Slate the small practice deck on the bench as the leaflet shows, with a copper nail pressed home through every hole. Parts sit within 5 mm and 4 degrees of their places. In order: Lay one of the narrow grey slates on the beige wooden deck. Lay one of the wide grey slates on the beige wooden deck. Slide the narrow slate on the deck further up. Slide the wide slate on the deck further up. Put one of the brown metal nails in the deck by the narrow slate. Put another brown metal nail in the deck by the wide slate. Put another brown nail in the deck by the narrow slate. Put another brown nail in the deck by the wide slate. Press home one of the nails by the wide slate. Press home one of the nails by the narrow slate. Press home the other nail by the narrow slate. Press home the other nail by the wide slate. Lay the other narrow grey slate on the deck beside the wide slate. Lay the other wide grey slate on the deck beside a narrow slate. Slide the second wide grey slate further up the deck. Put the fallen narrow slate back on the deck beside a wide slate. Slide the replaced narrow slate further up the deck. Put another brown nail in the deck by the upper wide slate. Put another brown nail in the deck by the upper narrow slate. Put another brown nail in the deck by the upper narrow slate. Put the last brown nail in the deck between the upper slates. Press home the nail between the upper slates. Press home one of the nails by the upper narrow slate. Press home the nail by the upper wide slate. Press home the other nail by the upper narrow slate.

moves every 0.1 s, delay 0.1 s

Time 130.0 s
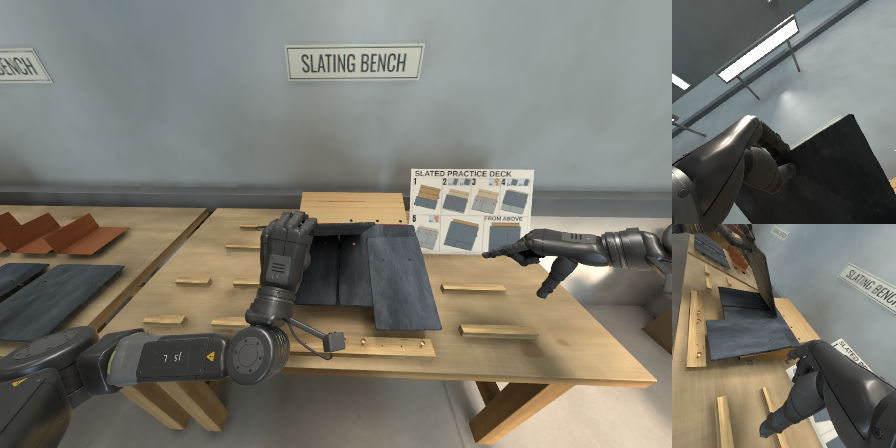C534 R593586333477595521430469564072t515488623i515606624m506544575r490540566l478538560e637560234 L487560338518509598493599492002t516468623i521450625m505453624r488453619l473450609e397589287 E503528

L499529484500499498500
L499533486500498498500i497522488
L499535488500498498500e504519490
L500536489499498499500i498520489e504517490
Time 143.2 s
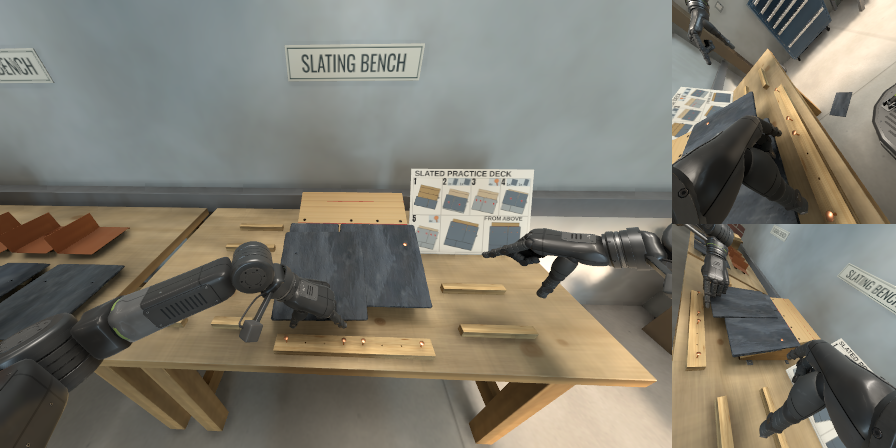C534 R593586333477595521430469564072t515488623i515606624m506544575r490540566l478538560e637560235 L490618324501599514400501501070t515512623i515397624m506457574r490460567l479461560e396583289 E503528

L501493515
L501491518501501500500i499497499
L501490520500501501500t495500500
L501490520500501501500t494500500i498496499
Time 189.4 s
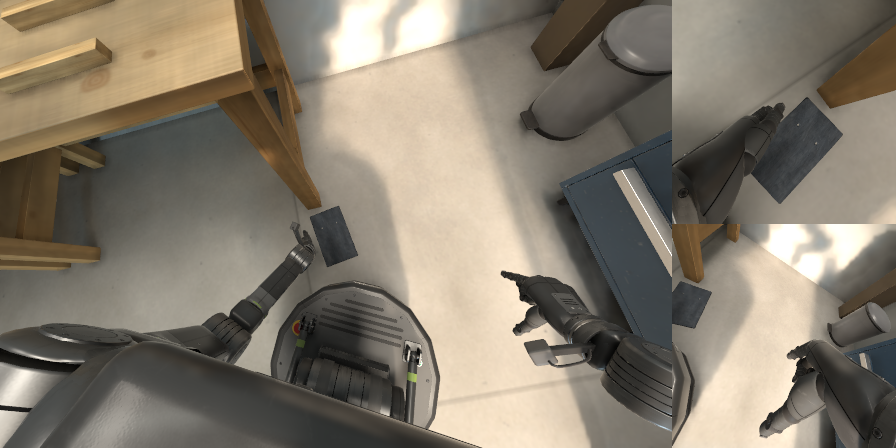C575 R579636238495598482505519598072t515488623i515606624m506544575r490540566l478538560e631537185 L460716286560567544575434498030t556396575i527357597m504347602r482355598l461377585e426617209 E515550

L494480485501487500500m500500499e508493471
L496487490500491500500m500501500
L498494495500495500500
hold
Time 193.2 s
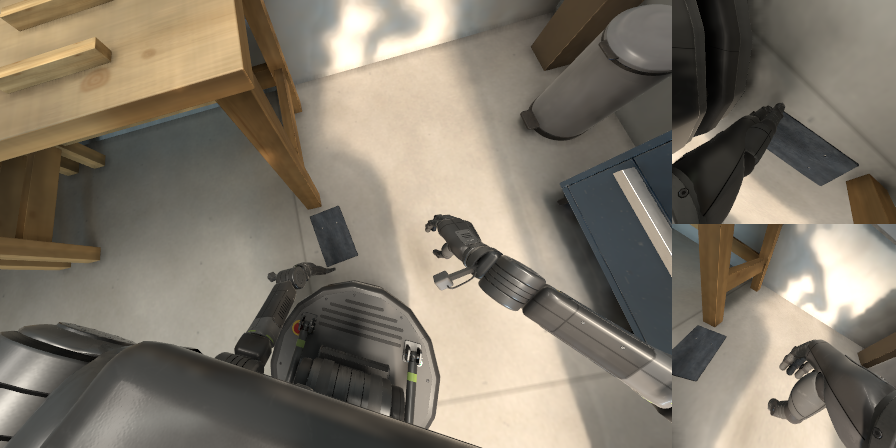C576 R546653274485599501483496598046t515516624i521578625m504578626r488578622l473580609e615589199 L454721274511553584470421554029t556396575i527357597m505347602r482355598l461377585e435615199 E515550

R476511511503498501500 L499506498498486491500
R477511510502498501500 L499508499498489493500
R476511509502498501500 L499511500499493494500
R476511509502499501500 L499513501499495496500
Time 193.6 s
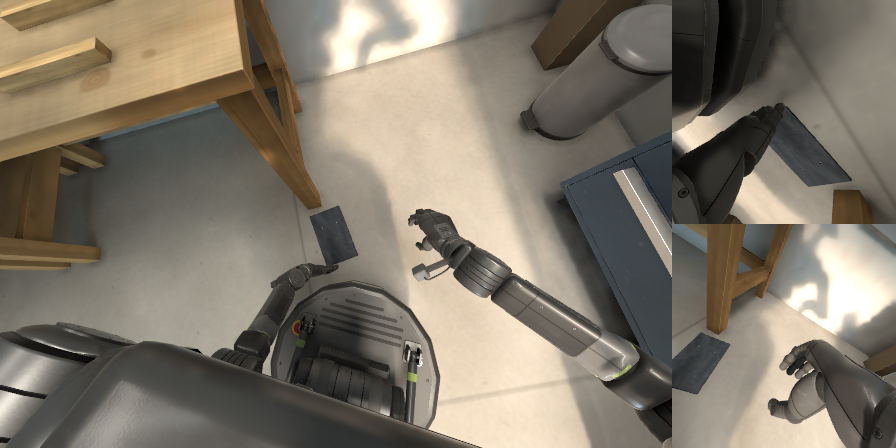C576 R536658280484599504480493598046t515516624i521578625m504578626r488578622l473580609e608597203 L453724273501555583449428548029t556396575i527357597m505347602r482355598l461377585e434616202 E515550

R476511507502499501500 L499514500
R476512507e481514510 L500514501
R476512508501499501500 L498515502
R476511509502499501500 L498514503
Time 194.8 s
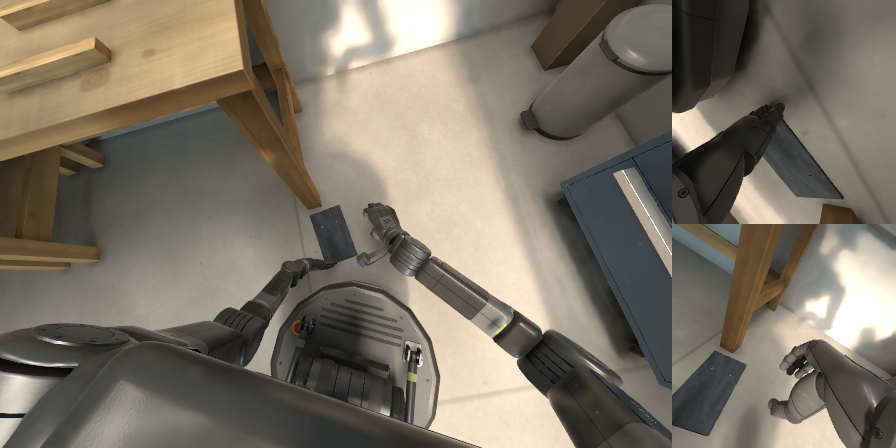C576 R505674290480597509475486596046t515516624i521578625m504578626r488578622l473580609e580614212 L449735279502557582445432549032t556396575i526354593m504345600r482355598l461377585e433619220 E515550

R478511508 L491498514i503505506m501503504
R480510506501499501500 L491498515502502501500i503505506
R483507506 L492497515i503506507m502503504
R486506505501499500500 L494497516503501502500i504507508m502502503
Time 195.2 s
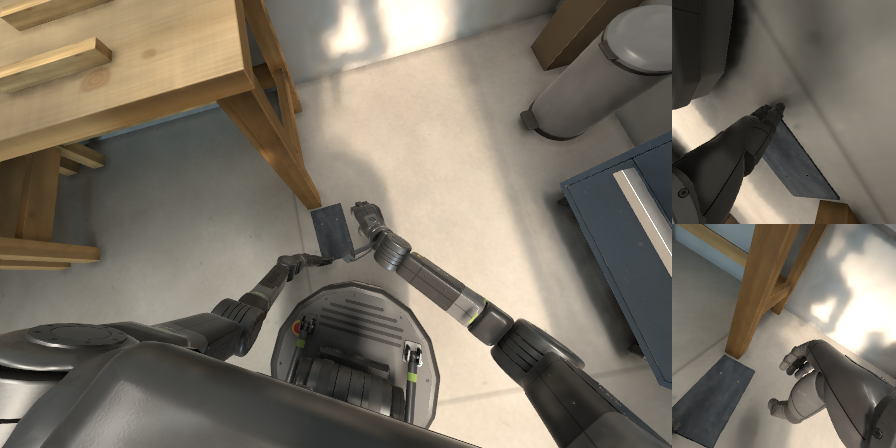C576 R496680294478597511473484595046t515516624i521578625m504578626r488578622l473580609e571616216 L447736283506557582447433551032t556396575i525354593m503344599r482355598l461377585e432620225 E515550

R489505503 L496497515
R492503502 L495496516i504508509m502504505
L496496515
Li504511513m502506507
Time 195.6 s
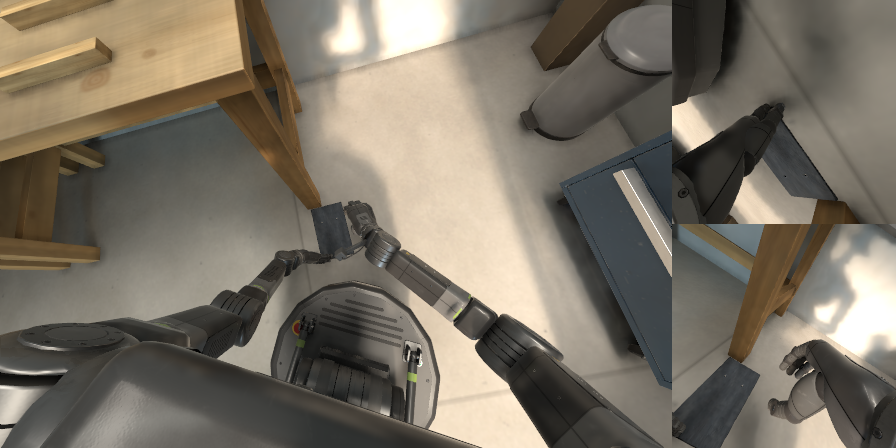C576 R491682296478597511472483595046t515516624i521578625m504578626r488578622l473580609e566617218 L446736286508559580447434553035t556396575i526352590m504342596r482355598l461377585e431620229 E515550

L497495511i504513515m503508509
Li505514515m503508510
Li505514516m503509510
Li505515516m503509510
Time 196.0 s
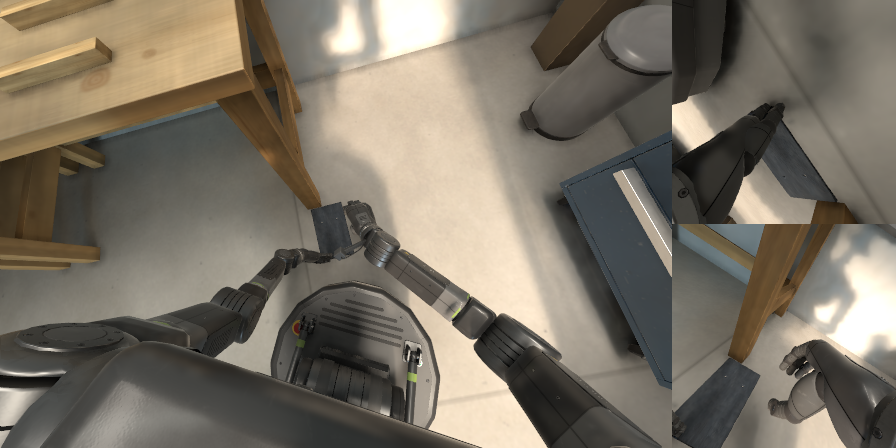C576 R491682296478597511472483595046t515516624i521578625m504578626r488578622l473580609e566617218 L446736286508560580447435554034t556396575i526352590m504342596r482355598l461377585e431619230 E515550

L497491512i505516517m503511511
L496488512i506515515m503510510
L497487509i505515514m503508509e488498487
L499484510i502514514m500507508e485497487
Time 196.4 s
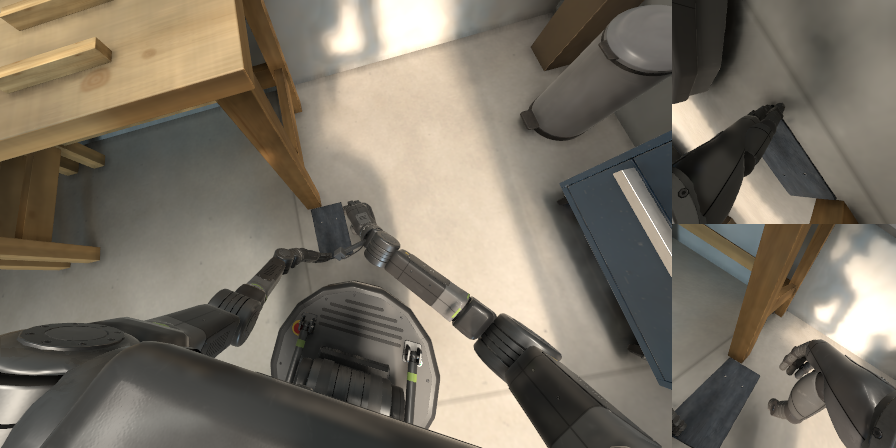C576 R491682296478597511472483595046t515516624i521578625m504578626r488578622l473580609e566617218 L445735286508560580447434554030t556396575i529356595m507346600r482355598l461377585e429619228 E515550

L500479511e484496485
L500476513i500514514m498510510e487496482
L500473514m497510511e495497478
L500471515i499515514m497511511e509499473
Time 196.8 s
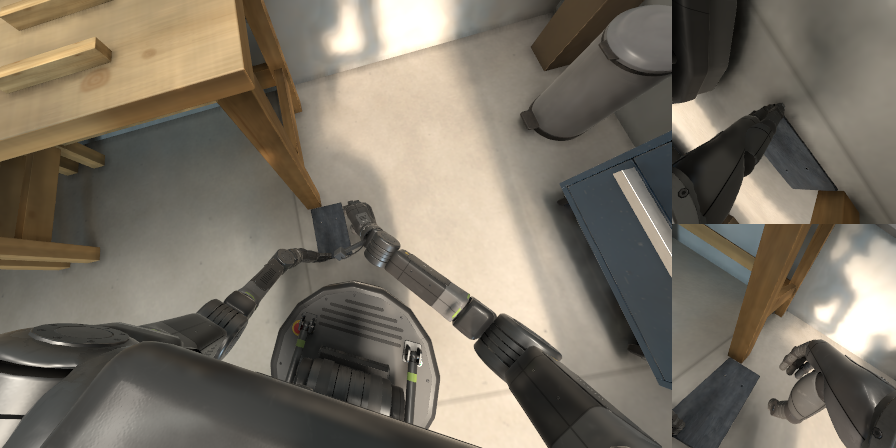C576 R491682295478597511472483595046t515516624i521578625m504578626r488578622l473580609e566617218 L445729286507559580449433554030t556396575i532356596m508347601r482355598l461377585e422617219 E515550

L498469516i498514513m496510510e521501472
L497469517i498514513e526501476
L496469519i497513512m495509509e526501482
L496469520i497513512m494508509e526501487
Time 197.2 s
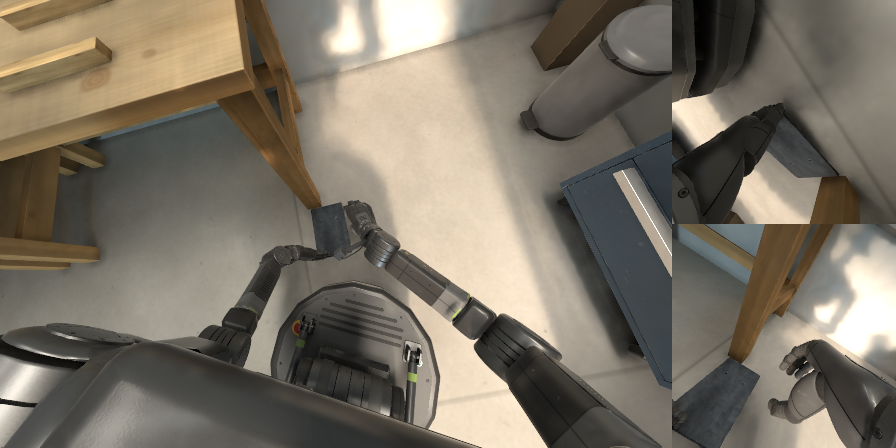C576 R491682296478597511472483595046t515516624i521578625m504578626r488578622l473580609e566617218 L445718288508560580449434555029t556396575i531357597m507348603r482355598l461377585e430617208 E515550

L496469521505497501500i496514512m494508508e525501492
L496470522i496514512m494508508e525501497
L497472522504498500500i495515513m500498497e525502502
L496474522503498500500i495515514m502493493e524503506
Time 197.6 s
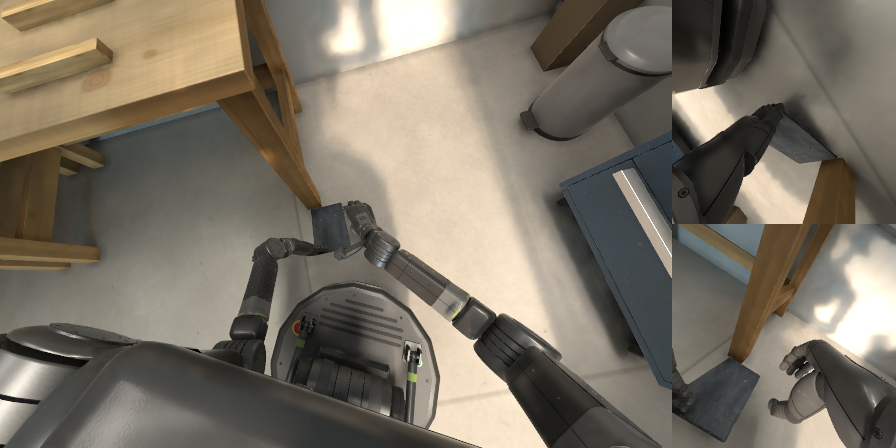C575 R491682296478597511472483595046t515516624i521578625m504578626r488578622l473580609e566617218 L444707293508560579448434555026t556396575i529355595m501355611r482355598l461377585e440618206 E515550

L496475523502498501500i495515514m503493492e523503510
R500499500501500500500 L496476524502498501500i495515514m502495495e522503514
L496476525502498500500i496515515e521503517
L495478525501497500500i496516515m500499500e518502519
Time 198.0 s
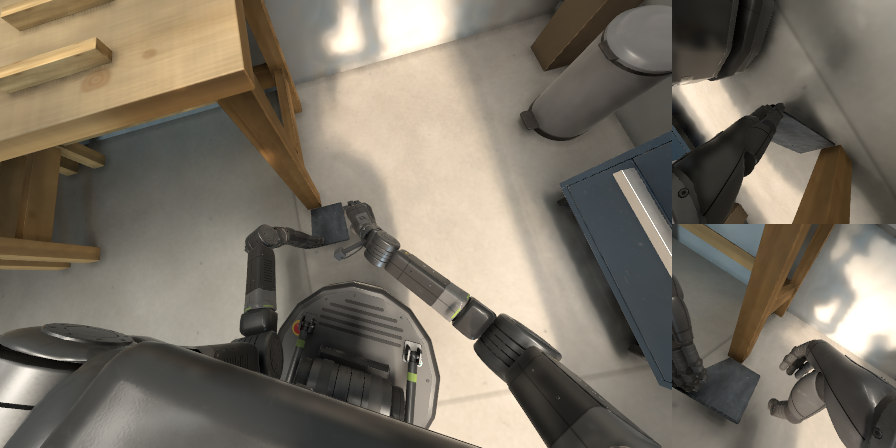C576 R491682296478597512472482594046t515516624i521578625m504578626r488578622l473580609e566617218 L443698299508563577448436557030t556396575i527356595m504348603r482355598l461377585e446619210 E515550

L496480524501497500500m501499499e516502520
L496481524502498501500i497516515m501499498e514501521
L496484524502498501500m501498497e513501521
L495485523502498501500m500497497e510500521
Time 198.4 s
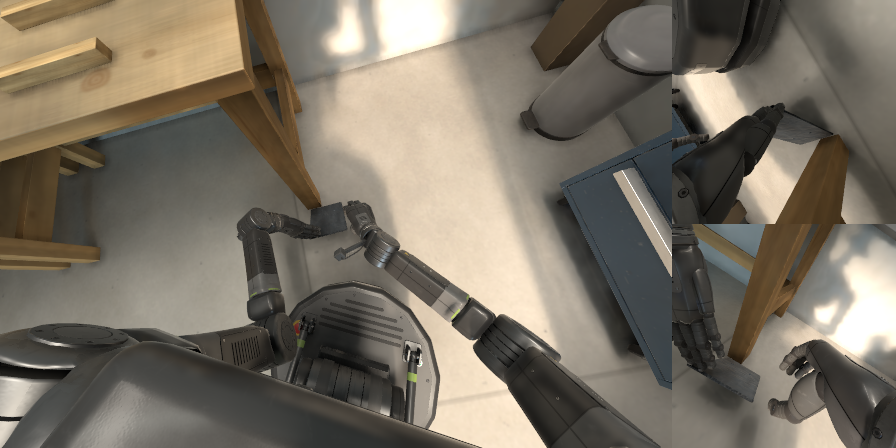C576 R490682296478597512472482594046t515516624i521578625m504578626r488578622l473580609e565617218 L441690306509566575447439560029t556396575i525357597m505348604r482355598l461377585e451619218 E515550

L496489521502498500500i499514513e508500519
L497491518e507500516
L497493515503497501500i499514512m500499498e506499512
L498494513i500514512m500500499e505499509
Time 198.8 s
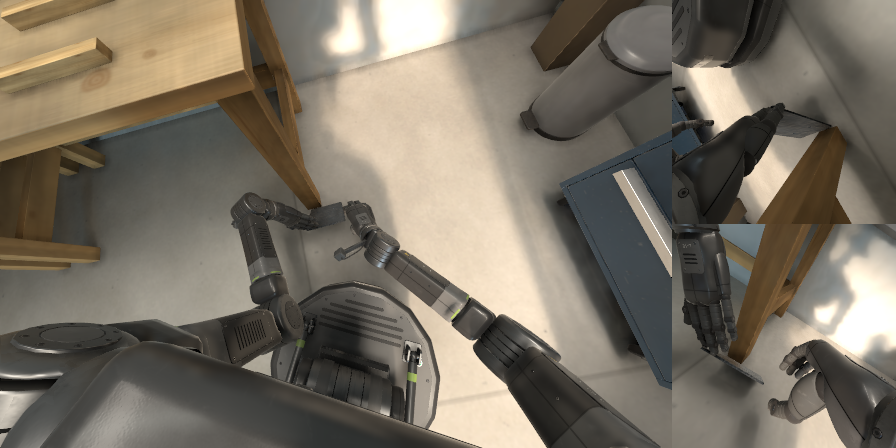C576 R490682296478597512472482594046t515516624i521578625m504578626r488578622l473580609e565617218 L439686313510568573447442562029t556396575i525358599m505346602r482355598l461377585e454620227 E515550

Lm500501501
L499500505504498501500i500513510m500501501
Li500512510
Li500511509
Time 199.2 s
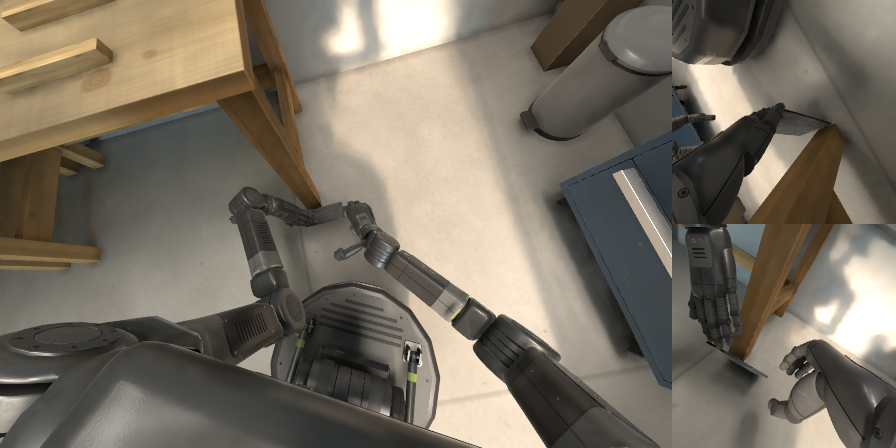C576 R490683296478597512472482594046t515516624i521578625m504578626r488578622l473580609e565617218 L439684316510569572447443562028t556396575i526360600m505347602r482355598l461377585e454620230 E515550

Li500510508
R495501500
R485506501 Li500508508
R475509501 Li500508508
R471511502 Li500508508
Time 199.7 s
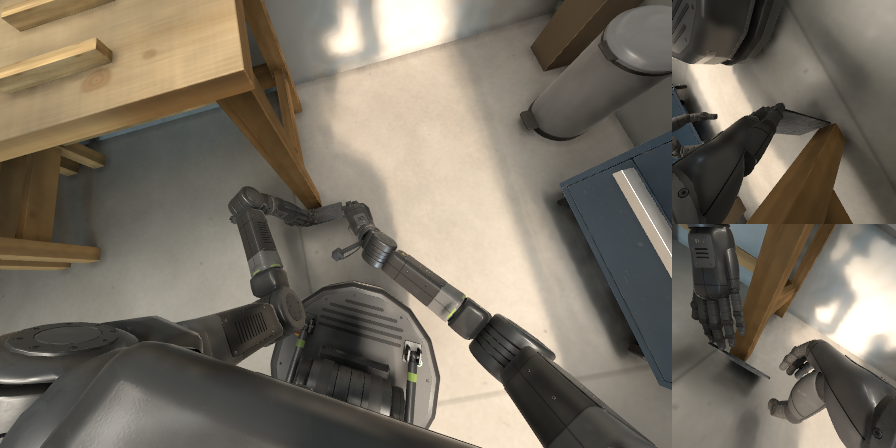C576 R488684296478597512472482594046t515516624i521578625m504578626r488578622l473580609e562618218 L439684316510569572446442562028t556396575i526359599m505347602r482355598l461377585e454620230 E515550

R472512503
R475513504e473498511 Li500509508
R481513504e480496515
R488513506e485495516 Li500508508
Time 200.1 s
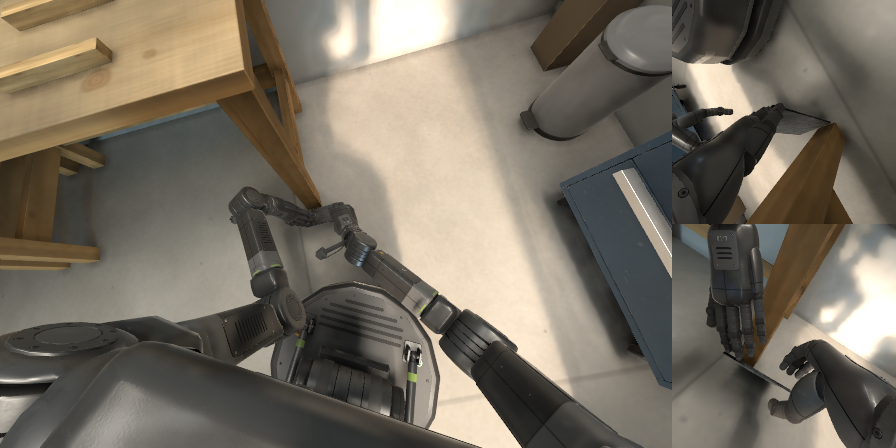C576 R476689297478597512472482594046t515516624i521578625m504578626r488578622l473580609e549618221 L439684316509568573446442561029t556396575i526358598m505347602r482355598l461377585e454620230 E515550

R492513507e486494516
R495513509e487494517
R497513509e486493516
R497513509e483492515
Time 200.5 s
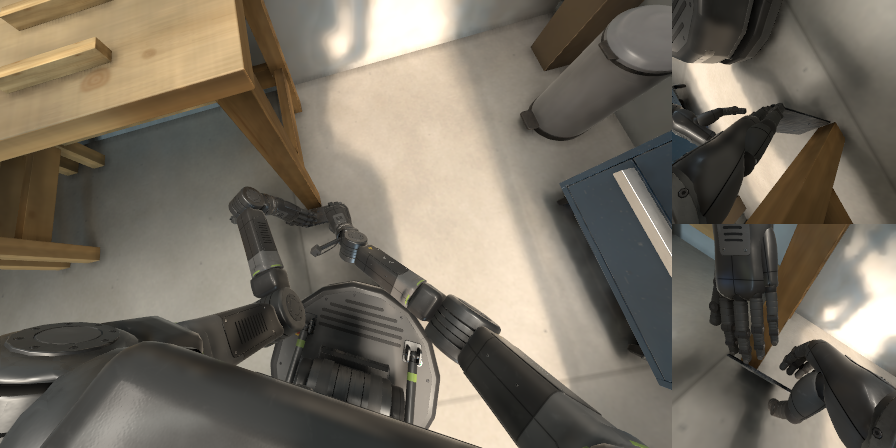C576 R472695300478597512472482594046t515516624i521578625m504578626r488578622l473580609e543616227 L439684316509568573446442561029t556396575i527357597m505347602r482355598l461377585e455619230 E515550

R496513508e479490515
R496513507e476489515
R497510506e478489512
hold
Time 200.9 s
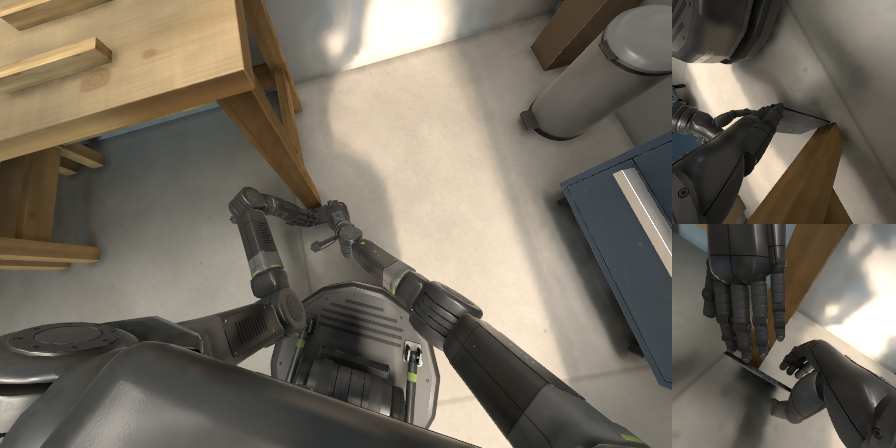C576 R470702304478597512472482594046t515516624i521578625m504578626r488578622l473580609e532611235 L439684316509568573446442561030t556396575i527357597m505347602r482355598l461377585e455619230 E515550

hold
Li500509508
R500499500
hold
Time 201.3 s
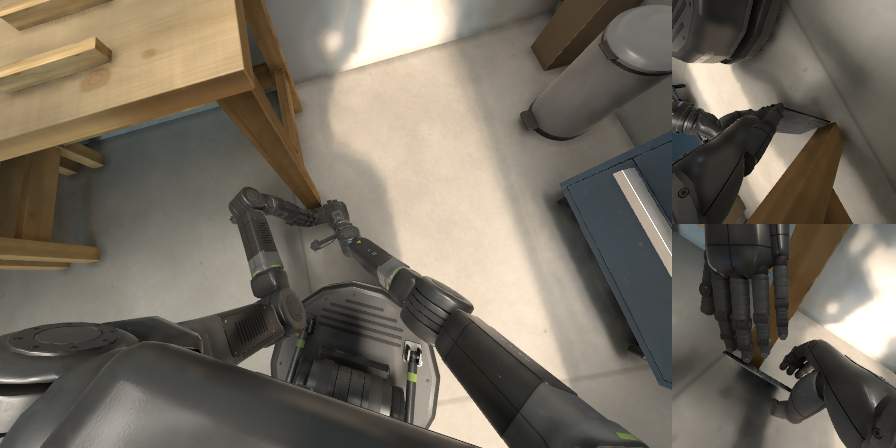C576 R470703304478597512472482594046t515516624i521578625m504578626r488578622l473580609e532610235 L439684316509568573446442561029t556396575i527357597m505347602r482355598l461377585e455619230 E515550

Li499509509
Li499510510
hold
Li499509509
R500498499
hold
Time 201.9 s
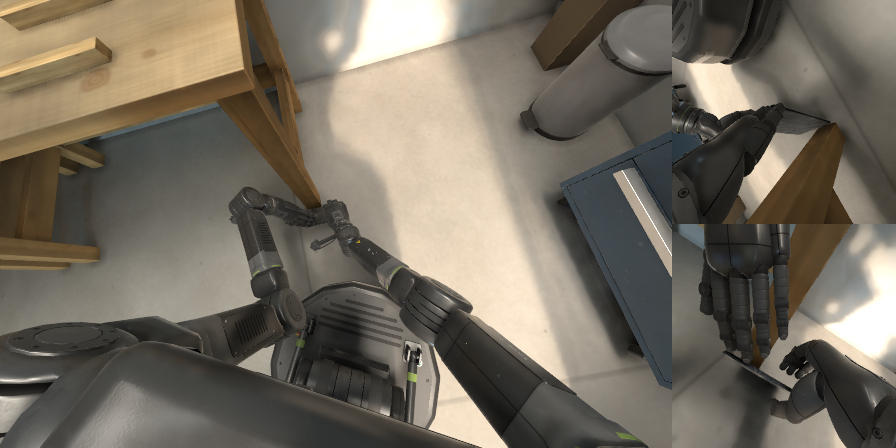C576 R470703305478597512472482594046t515516624i521578625m504578626r488578622l473580609e532610235 L439684316509568573446442561029t556396575i527357597m505347602r482355598l461377585e455619230 E515550

R501498500
R501498500
Li500508509
hold
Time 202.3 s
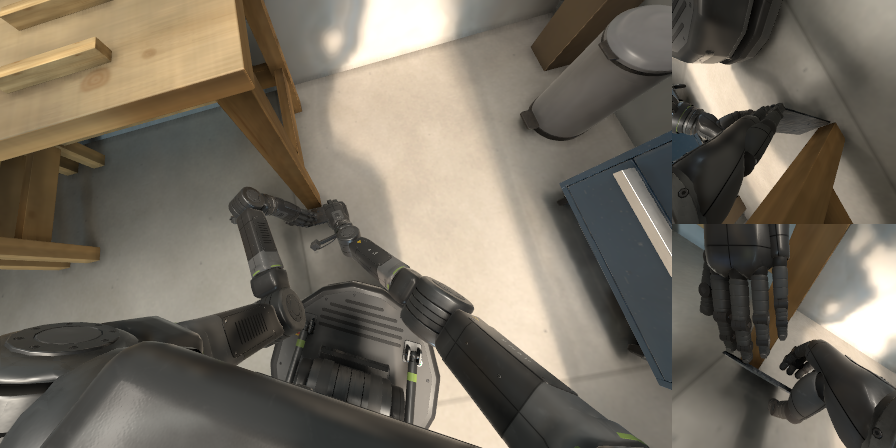C576 R470703305478597512472482594046t515516624i521578625m504578626r488578622l473580609e532610235 L439684316509568573446442561029t556396575i527357597m505347602r482355598l461377585e455619230 E515550

R500501499
R500502499 Li500507508
R500501499
Li499508509
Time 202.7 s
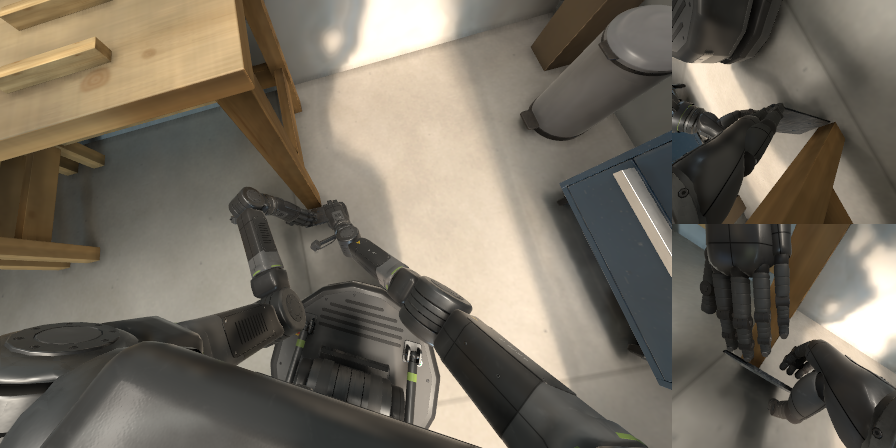C576 R470704304478597512472482594046t515516624i521578625m504578626r488578622l473580609e531610235 L439684316509568573446442561030t556396575i527356597m505347602r482355598l461377585e455619229 E515550

Li499509509
Rt500503500i500498500m500497500r500498500l500497500 Li499508507
Rt500505500i500495500m500494500r500495500l500494500 Li500508508
Rt500505500r500495500 Li500507507
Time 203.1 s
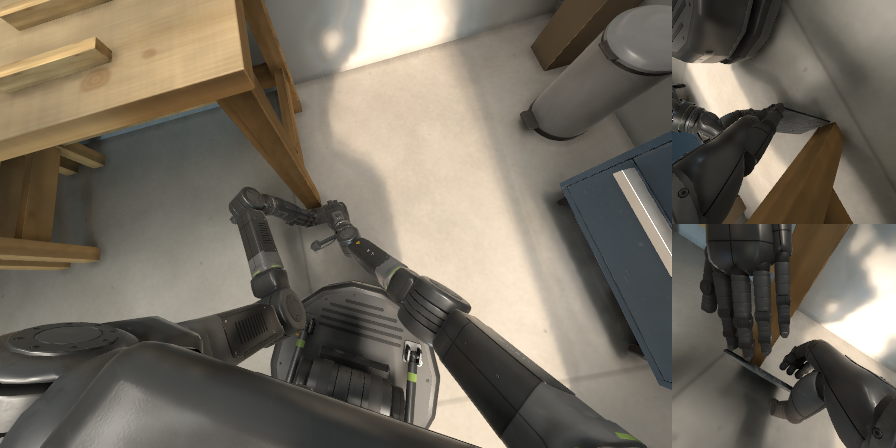C576 R470704304478597512472482594046t515517625i521577625m504577626r488578622l473579609e531610235 L439684316509568573446442561029t556396575i527357597m505347602r482355598l461377585e455619229 E515550

Rt500505500i500495500m500494500r500495500l500494500 Li500508507
Rt500504500i500495500m500494500r500495500l500495500
Rt500504500i500495500m500494500r500495500l500495500
Rt500505500i500495500m500494500r500495500l500495500 Li499509508
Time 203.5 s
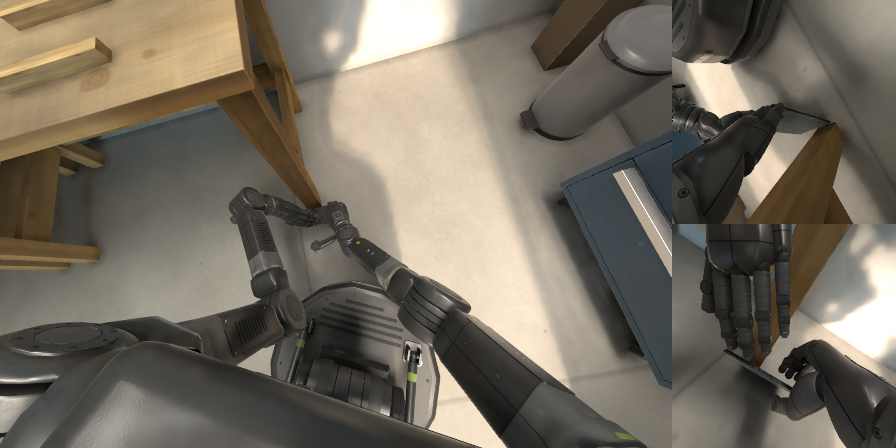C576 R470704304478597512472482594031t515523625i521570625m504568626r488570622l472571609e531610235 L439684316509568573446442561030t556396575i527357596m505347602r482355598l461377585e455619229 E515550

Rt500505500i500495500m500494500r500495500l500495500 Li499508508
Rt500505500i500495500m500494500r500495500l500495500
Rt500505500i500495500m500494500r500495500l500495500 Li500507507
Rt500505500i500495500m500494500r500495500l500495500 Li500507508
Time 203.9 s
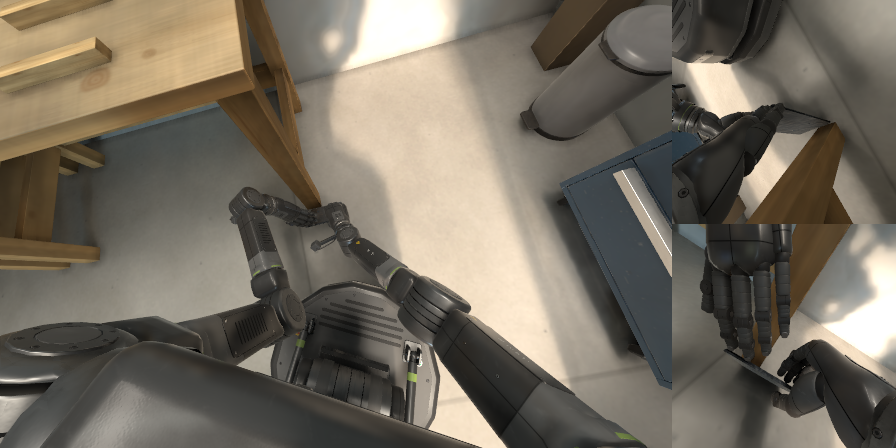C576 R470704304478597512472482594019t515529625i521564625m504561626r488564622l472565609e531610235 L439684316509568573446442561030t556396575i527357596m505347602r482355598l461377585e455619229 E515550

Rt500505500i500495500m500494500r500495500l500495500
Rt499505500i500495500m500496499r500495500l500495500
Rt499505500i500495500m500499499r500495500l500495500 Li499509510
Rt500501500i500494500m500500499r500495500l500495500
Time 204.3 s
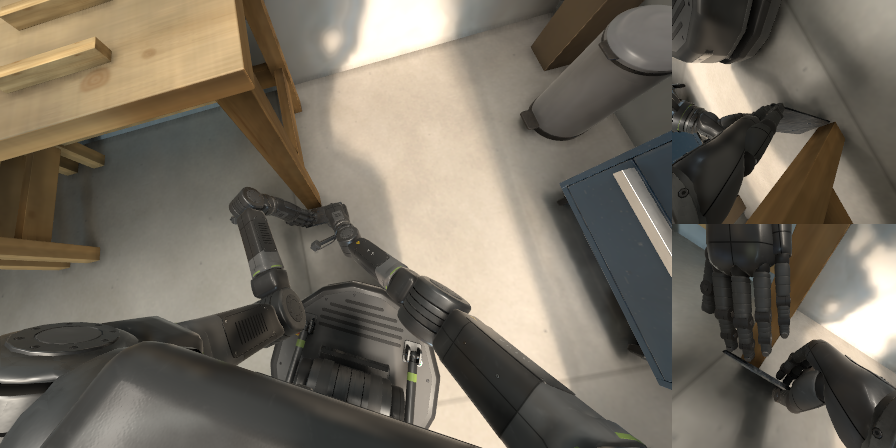C576 R470704304478597512472482594009t515534625i521558626m504556626r488559622l472559609e531610235 L439684316509568573446442561030t556396575i527356596m505347602r482355598l461377585e455619229 E515550

Ri500494500r500495500l501495500
Rt501508497i500496498m500496498r500494500 Li499508508
Rt502525490i499489495m500492497r500497499 Li499509509
Rt505539480i499483491m501489495r501495498l500499500 Li500497496
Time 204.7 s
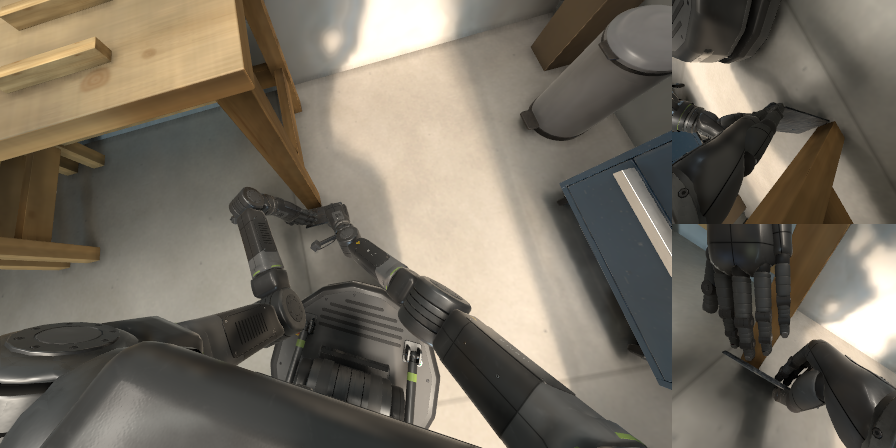C576 R470704304478597512472482594007t515533625i521554626m504556625r487554622l473553609e531610235 L439684316509567574446441560027t556396575i526363604m505347602r482355598l461377585e455619229 E515550

Rt505540478i499480489m501489494r501492496 Li500493493
Rt505537480m501488494 Li501493493
Ri498480490
hold
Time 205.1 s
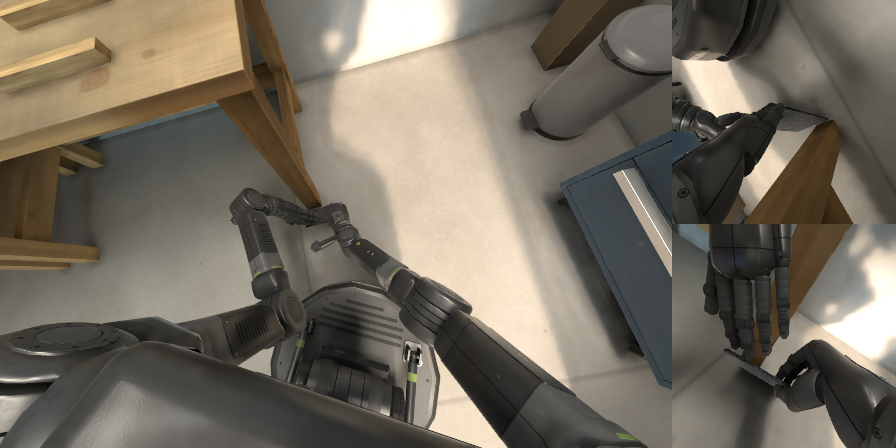C576 R470703304478597513472481594001t515539623i521554625m504555625r487554622l472552609e531610234 L439684316508566575446440559029t556396575i527357598m505347602r482355598l461377585e455619229 E515550

hold
L494493499
L488488497
L484486496500501501500
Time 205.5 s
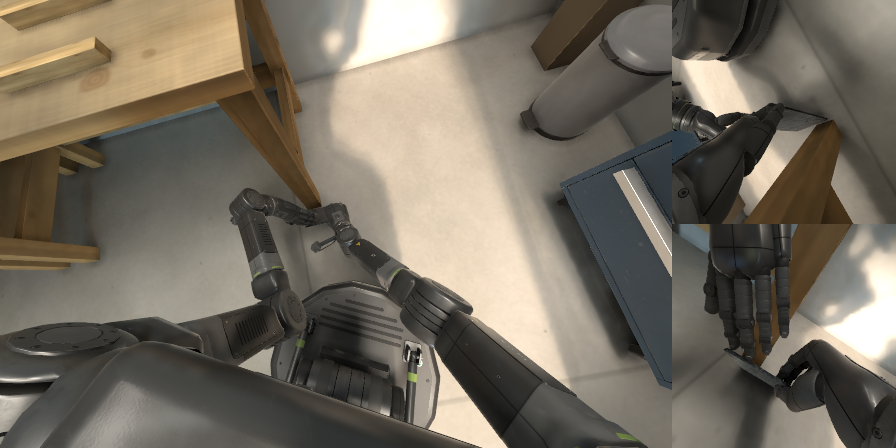C576 R470703304478597514472480594001t515539623i520554625m504555625r487554622l472552609e532610234 L438683316508566575446440559029t556396575i527357597m504347602r482355598l461377585e455619229 E515550

R500500500 L485487495500502501500e488501497
R500495501499501501500 L486488493500505502500e481502493
R500489500500502502500e514504499 L488490490500509503500e475502488
R501486499501503502500e518505498 L489492488501513504500e471501486
